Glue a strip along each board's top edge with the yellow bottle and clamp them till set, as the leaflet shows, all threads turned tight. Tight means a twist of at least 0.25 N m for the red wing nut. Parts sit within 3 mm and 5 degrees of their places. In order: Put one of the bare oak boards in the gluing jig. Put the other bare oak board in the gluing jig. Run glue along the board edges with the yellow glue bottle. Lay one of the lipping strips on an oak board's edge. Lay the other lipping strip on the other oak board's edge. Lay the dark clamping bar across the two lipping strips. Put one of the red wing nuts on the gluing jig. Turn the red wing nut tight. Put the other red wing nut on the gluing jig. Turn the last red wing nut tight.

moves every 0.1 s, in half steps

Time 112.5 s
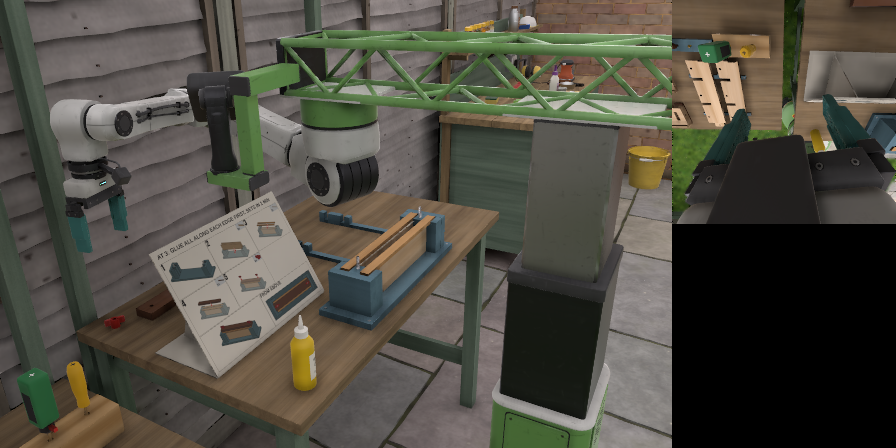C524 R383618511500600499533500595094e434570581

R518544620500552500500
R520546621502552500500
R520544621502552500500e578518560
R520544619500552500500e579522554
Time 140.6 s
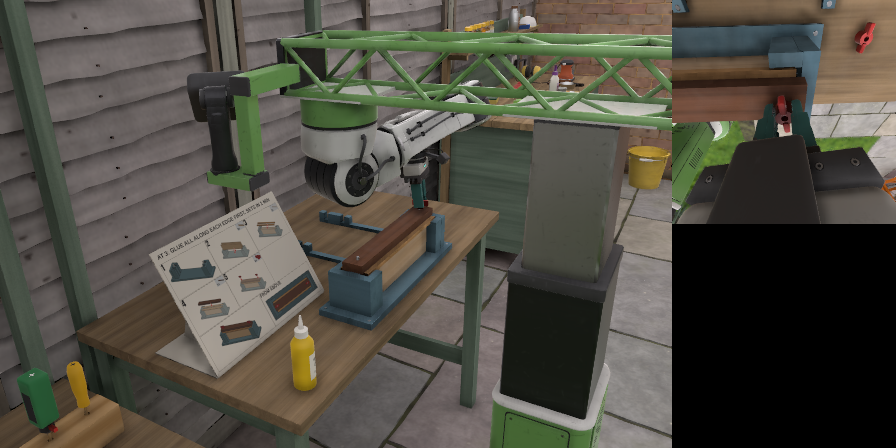C524 R554662653511599495537500593021e570574578

R500500500500604500500
R500500500500604500500e489498511
R498500500500604500500
R498500500500602500500
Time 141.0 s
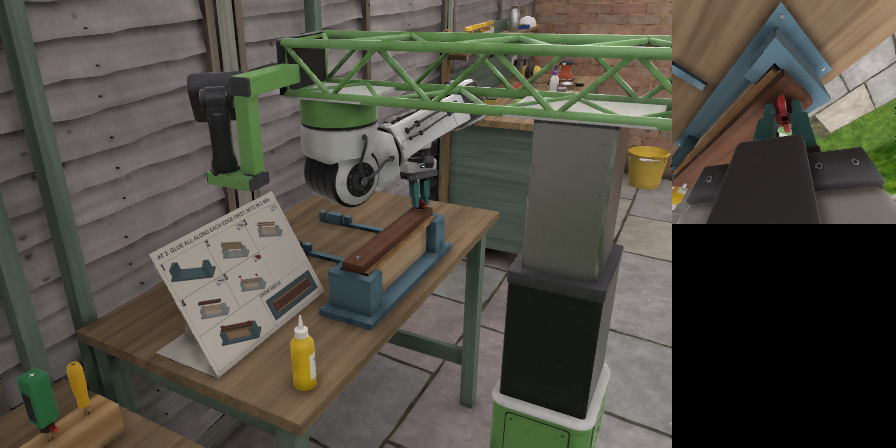C524 R554662653505599488591500542021e567574581

R498500500500602500500e496492502
R498500500500604500500
R498500500500604500500
R498500500500604500500e503488494
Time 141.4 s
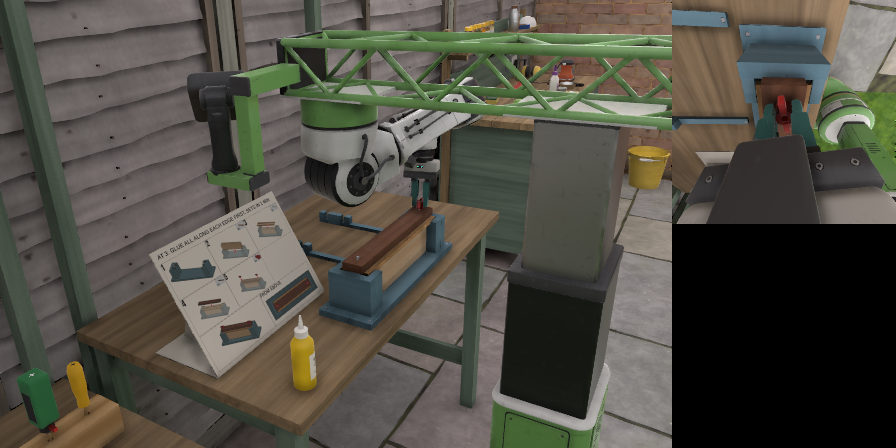C524 R554662653494599489591500459021e567573581

R498500500500596500500
R500496500500562500500
R500492500
hold
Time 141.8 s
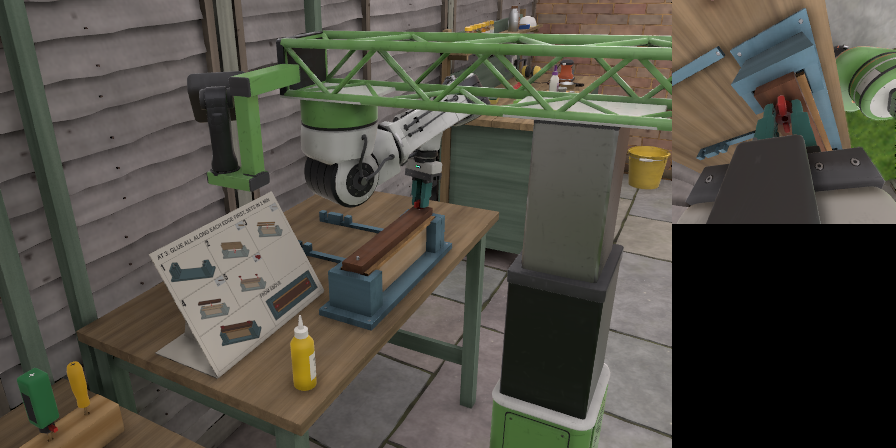C524 R554662653491599491571500429021e568571579

hold
hold
R500498500
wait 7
R500500500500500500529
hold
hold
hold
hold
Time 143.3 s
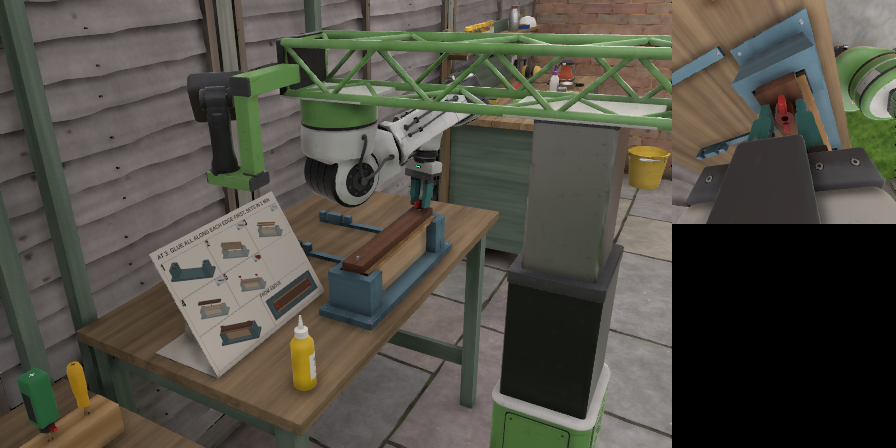C524 R554662653491599491571500429035e568571580

hold
hold
hold
R506500503502498498500
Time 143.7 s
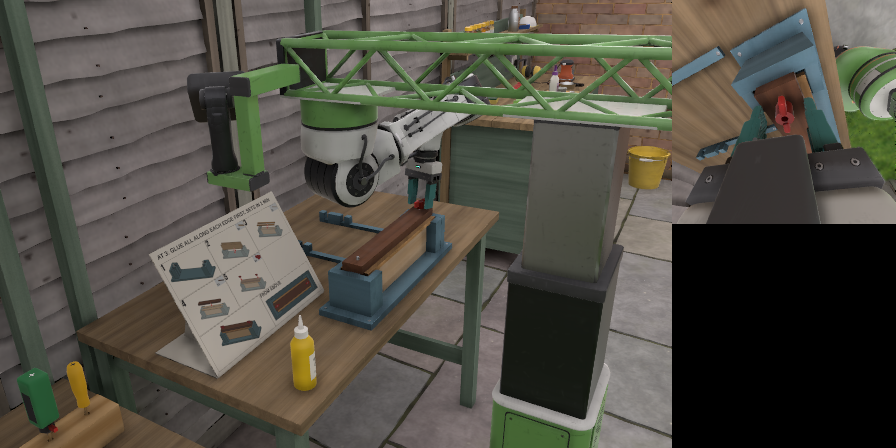C524 R554662654491599491571500429050e568571580

R527502513511486489500
R548502521518476484500
R553502515513472487500
R548500505505470494500
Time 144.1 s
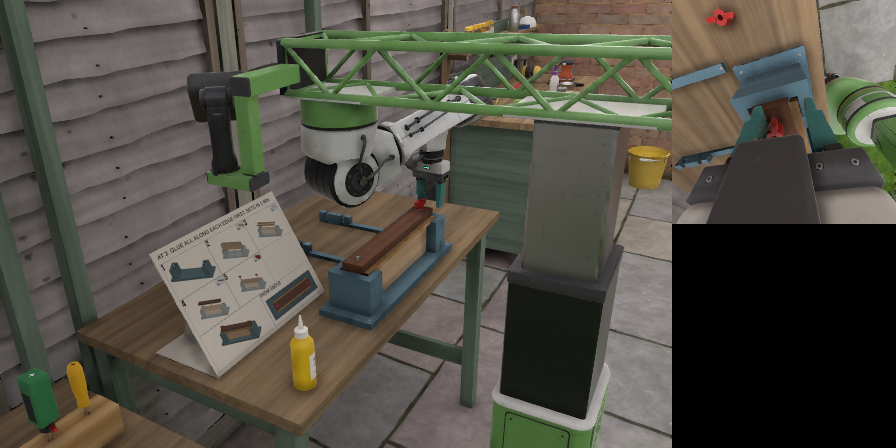C524 R562663656500600499580500440050e569571578

R537500490502470500500
R527500475500472500500e519496476
R514500459500472500500e519480468
R499500454500470500500e520478466
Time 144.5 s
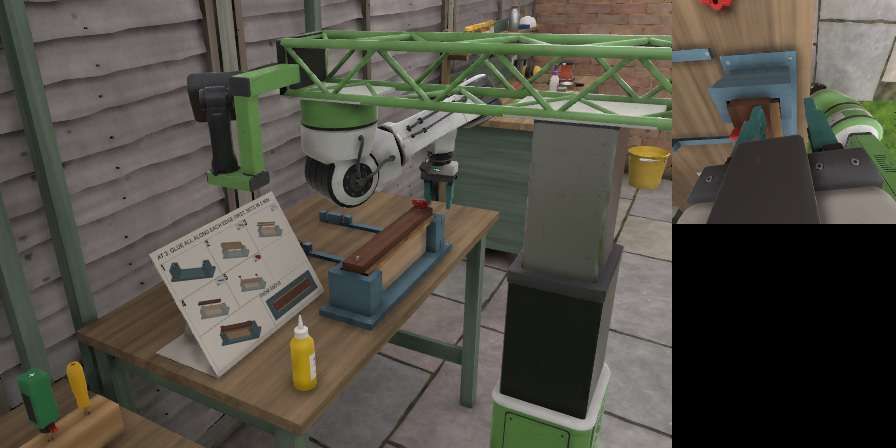C524 R567663651500600500592500461050e573570573

R485500452500470500500e520482466
R474500461500470500500
R466498476500470500500
R463500492498470500500
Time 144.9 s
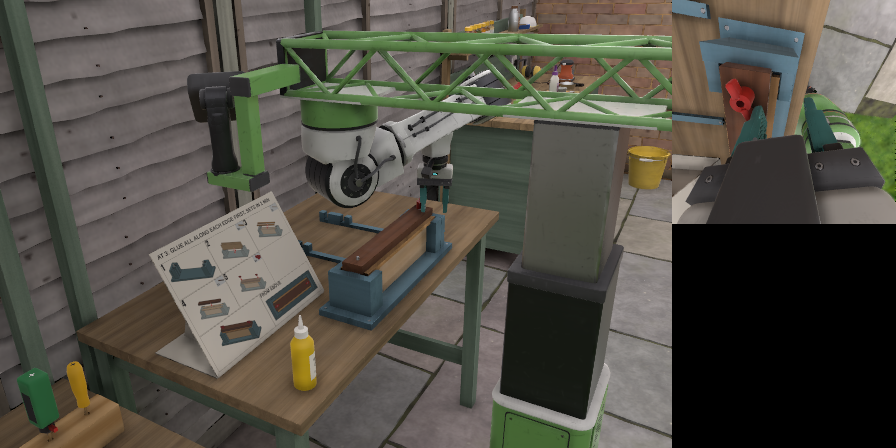C524 R563663644500600500598500480050e576567567

R463500512498470500500
R465500531500470500500
R473500548500470500500
R482500558500470500500
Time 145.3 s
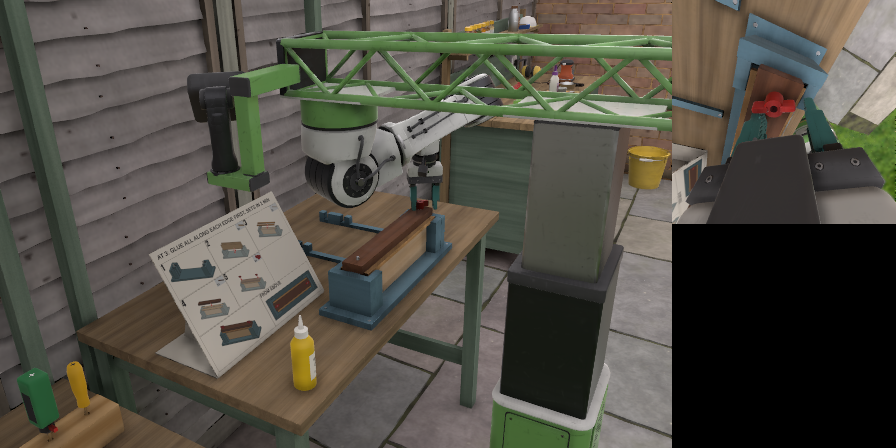C524 R556663650501600500600499501050e573570573

R495500566500470500500e467524547
R506498563502470502500
R519498550500472500500
R527500535500472500500
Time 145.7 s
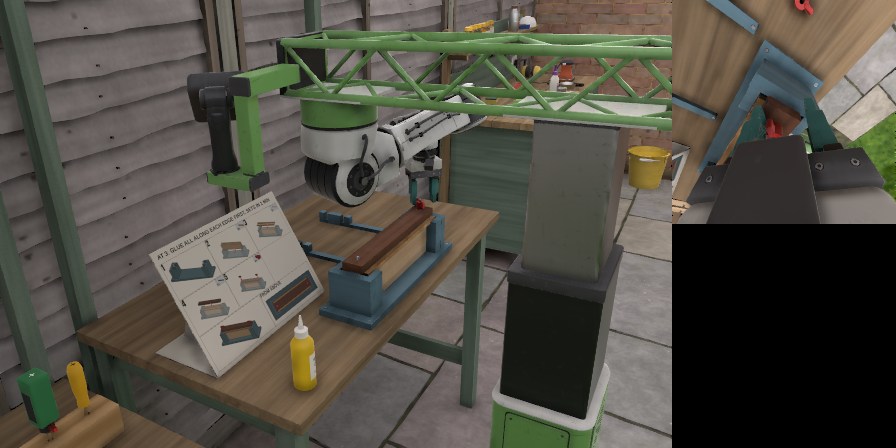C524 R558663663500600499597500526050e567576581

R532500517502470500500
R538500498502470500500
R538498478500472498500
R534500465500472498500
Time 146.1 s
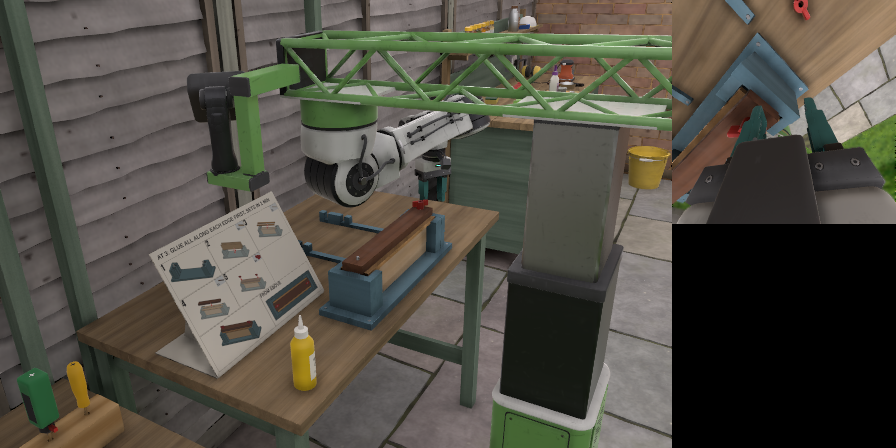C524 R564663662500600500590500544050e569579580

R522500458500470500500e528484463
R511500455500470500500
R494498459500470500500
R479500470500470500500
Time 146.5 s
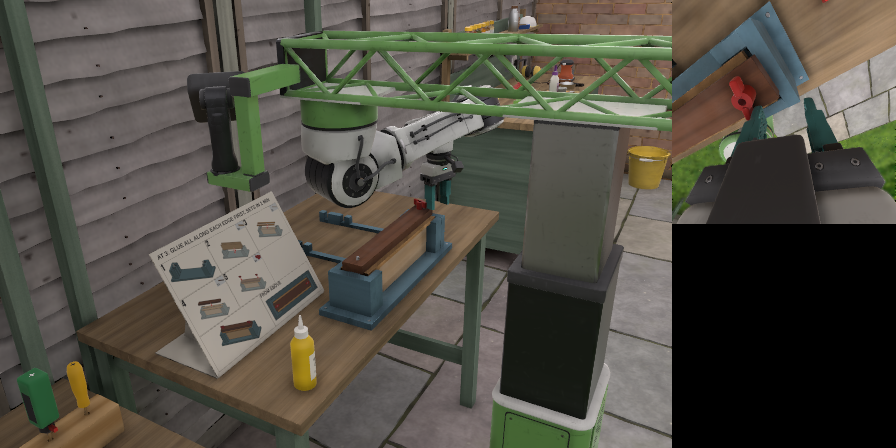C524 R566663653500600501577499564050e575576573

R463500484500470500500
R452500499498470500500
R446500515498470500500
R443500528500470500500e474502534
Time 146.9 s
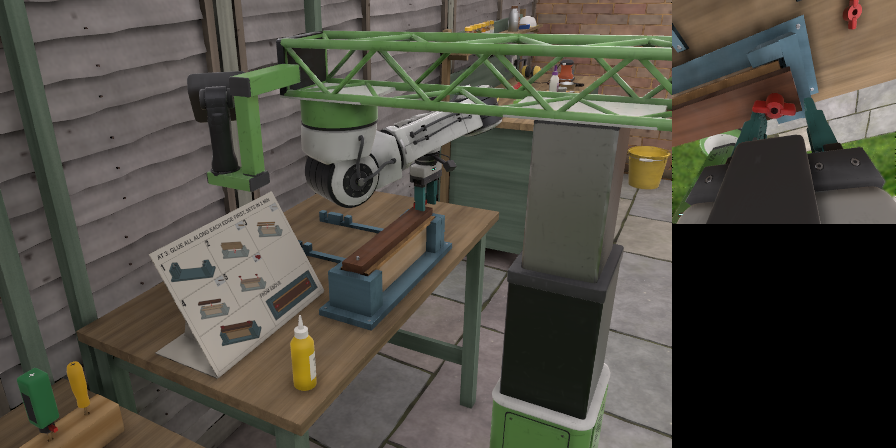C524 R558663653501600500563500578050e574576574

R448500539500470502500e470508537
R459500546500470500500e468514539
R477500544500472500500e470518537
R494498542500472500500e473516531
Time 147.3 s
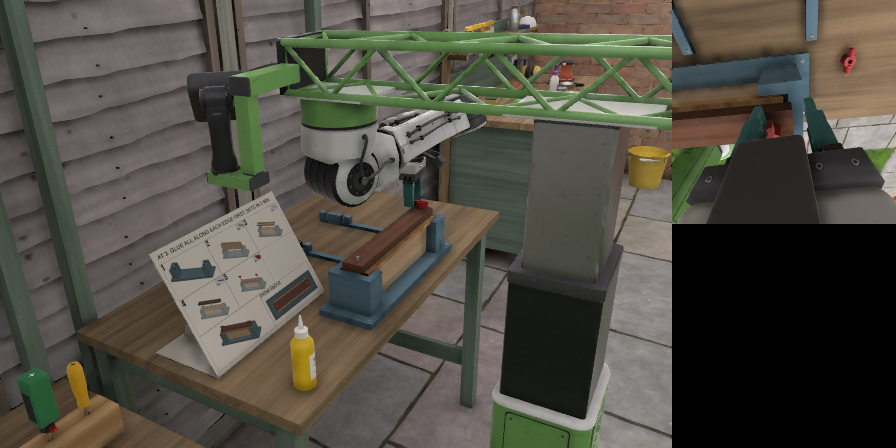C524 R549663663500600500542500591050e567578582

R515500534500470500500
R530500525502470500500
R543498510502472500500
R548498499502472500500
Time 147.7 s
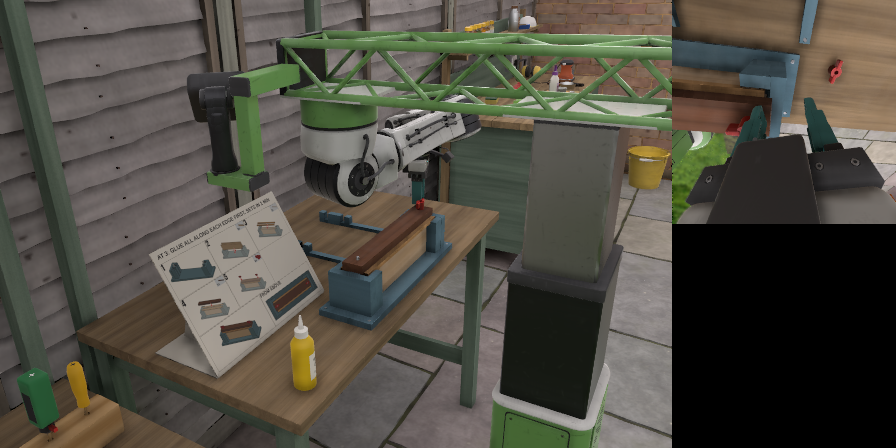C524 R554663667500600500524500597050e565582584

R548500487500470498500
R541500476500470498500
R521500468500470500500e525490472
R506500462500470500500e525484468
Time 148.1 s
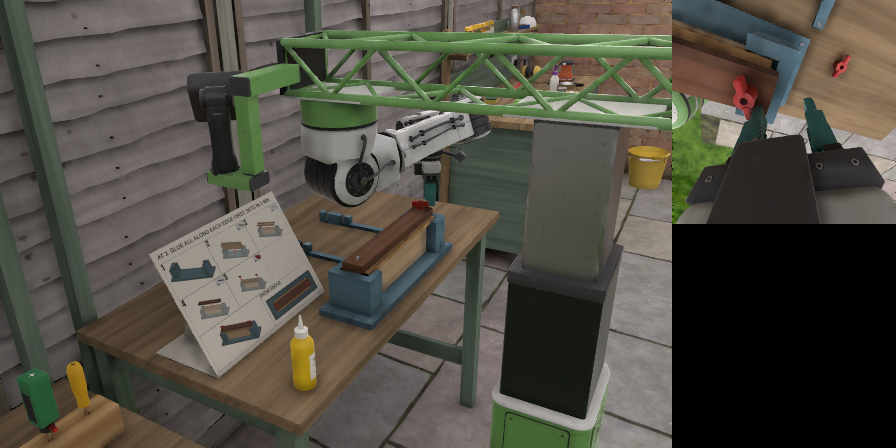C524 R562663662500600501500499600050e570582580

R486500462500470500500e521484474
R467500465500470500500
R451500471500470500500
R440500478500470500500
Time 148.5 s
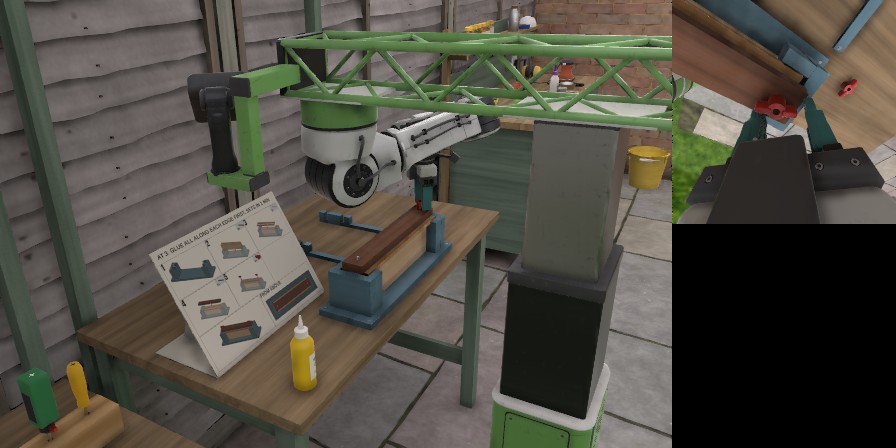C524 R555663655500600501478499598050e574579575

R435500489498472500500
R439500502498472500500
R452500515500470502500
R467500525500470502500e479504524
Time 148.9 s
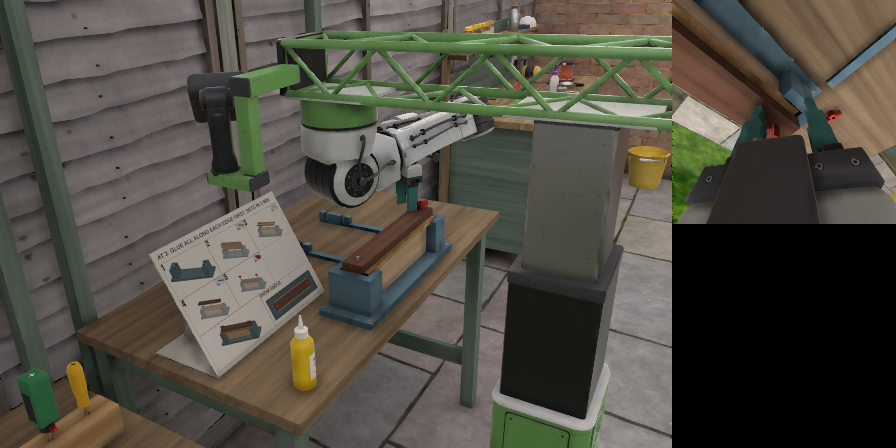C524 R544664656500600500457500590050e571580578

R486500535500470500500
R504498539500470500500
R522500538500470500500
R535500534502472500500
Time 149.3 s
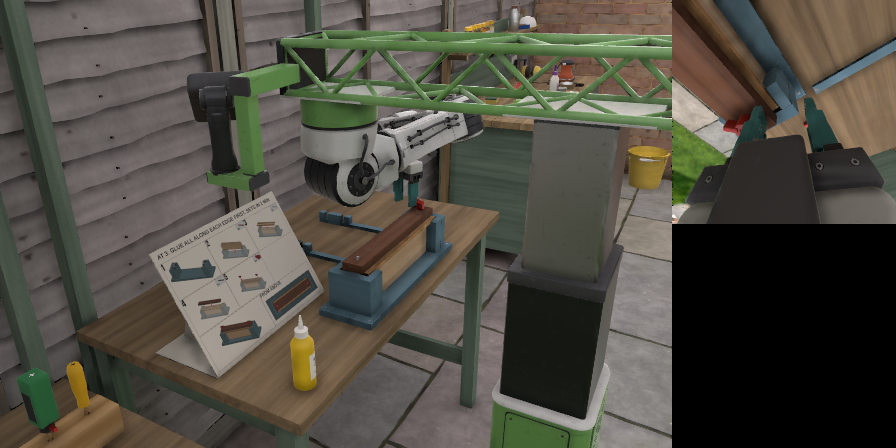C524 R544664663500600500441500581050e567582583

R542498524502472500500
R543498510500470500500
R537500492500470500500e511498489
R528500477500470500500
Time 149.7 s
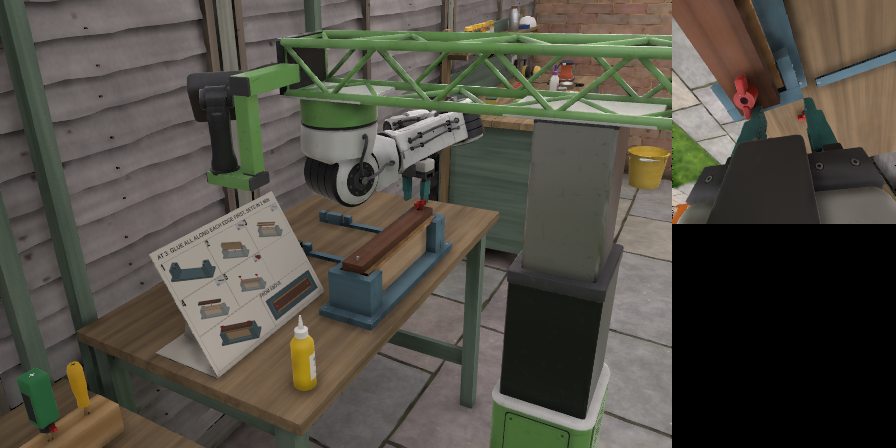C524 R552664666499600500425499566050e567584583

R516500459500470498500
R503500448500470498500
R488500442500470500500
R476500443500472500500e528484461
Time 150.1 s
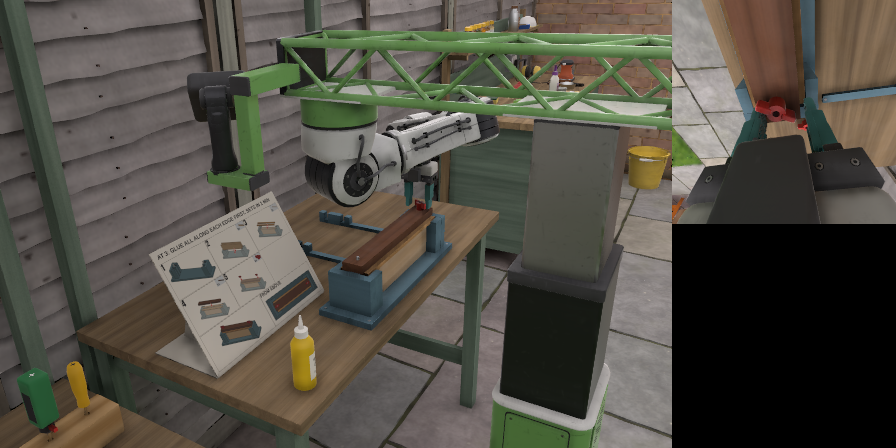C524 R553664655500600501411500545050e574582575

R465500450500472500500e519484472
R468500463498474502500e510488485
R493500485498484502500
R522498504
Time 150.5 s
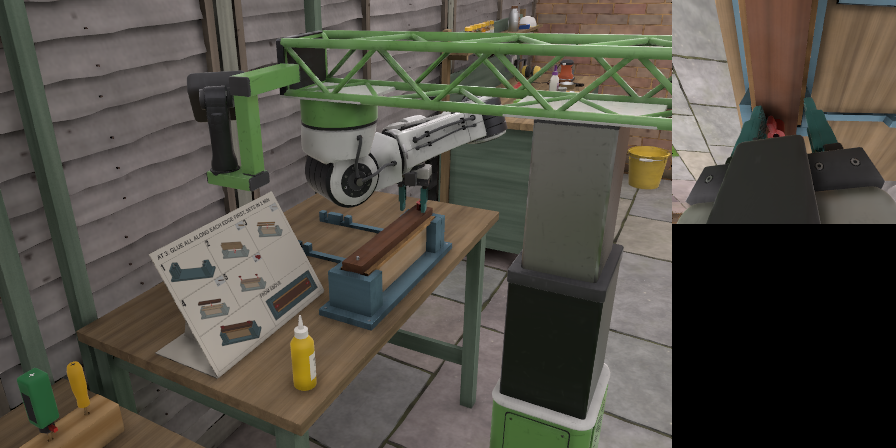C524 R549664649500600500405500532050e576580571

R532498521
R527500531500500500494
R514500522
hold
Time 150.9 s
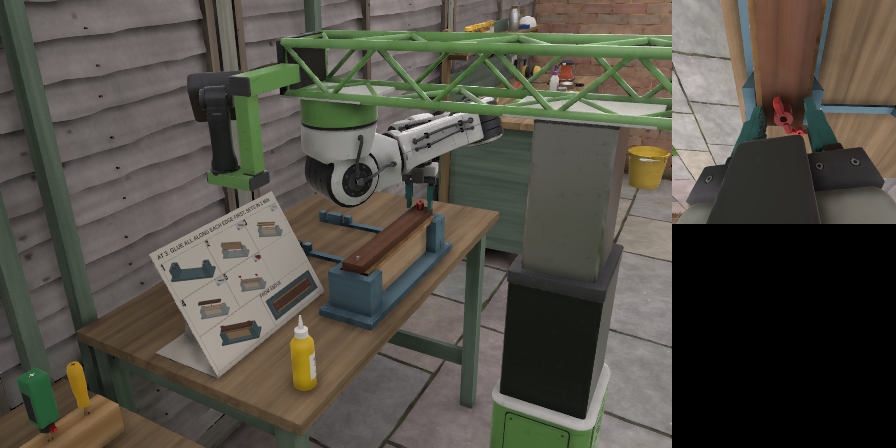C524 R554664654500600500405499532050e575582573

R502498500
hold
R500500500500500500494
hold
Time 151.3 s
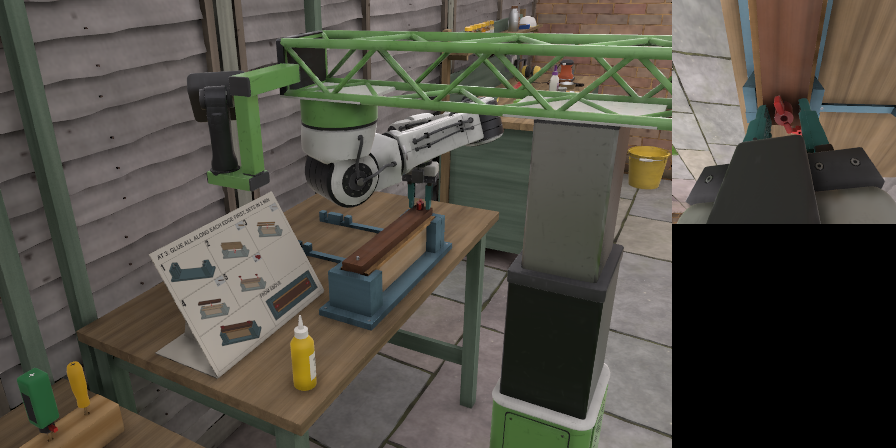C524 R554664654500600500405500532038e575582573

R500500500500500500494
hold
R500500500500500500494
hold
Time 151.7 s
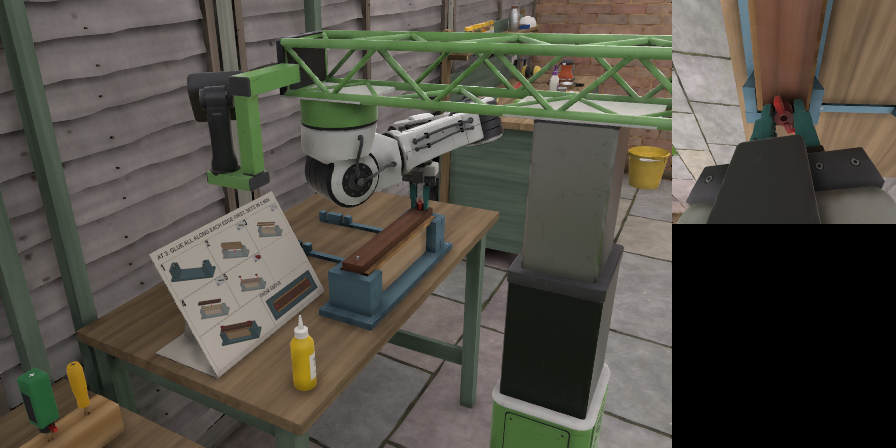C524 R554664654500600500405500532026e575582573

R500500498500500500494
hold
R498500500500500500494
hold
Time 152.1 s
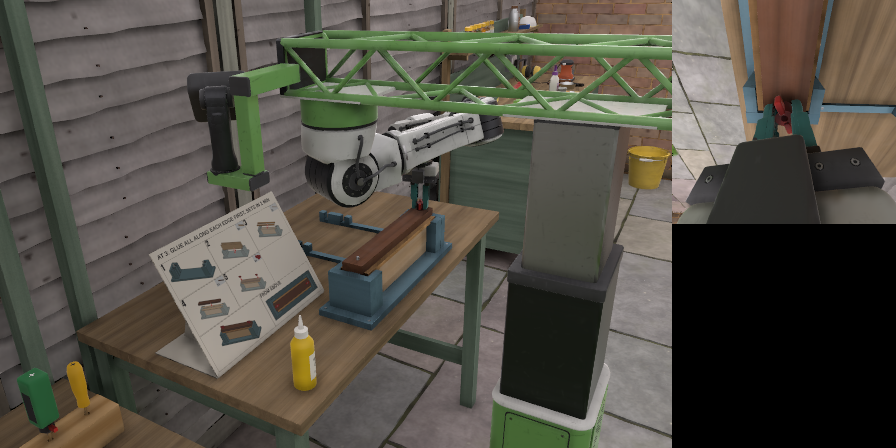C524 R554664654500600500405500532021e575582573

R498500500500500500494
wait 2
R500500500500542500500e498490500
R500500500500586500500
R498500500500604500500
